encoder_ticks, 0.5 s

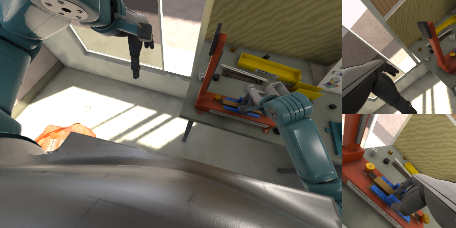R joints 17 34 -25 125 13 -87 41, 445 -229 877, 0 0 -100, 100 -7 0, 6, tips 15 33 124, 26 54 125, 1 54 124. L joints 81 42 -54 142 63 -115 81, 388 158 1107, 0 0 -100, -100 0 0, 96, tips 15 12 123, 21 -106 124, 4 -106 125. Torso joints 327. Base. Camera 122 14 1361, 42 10 -90, 24 -97 0
2237,2429,1766,3472,2196,1053,2512,6,15,33,124,26,54,125,1,54,124,2968,2522,1439,3661,2761,736,2974,96,15,12,123,21,-106,124,4,-106,125,327,0,0,2048

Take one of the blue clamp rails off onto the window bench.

2255,2428,1771,3484,2207,1027,2509,0,18,61,112,20,39,118,5,41,117,2967,2522,1438,3660,2760,737,2973,96,15,12,123,21,-106,124,4,-106,125,327,0,0,2048
